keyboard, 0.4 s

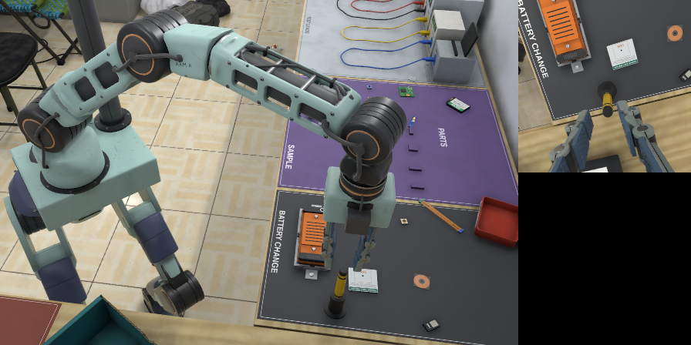R 141 690 477, -1 100 1, 99 1 -13, 35. Base. Camera 856, 0 72 70, 100 0 0

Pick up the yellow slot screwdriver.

> d1 s4
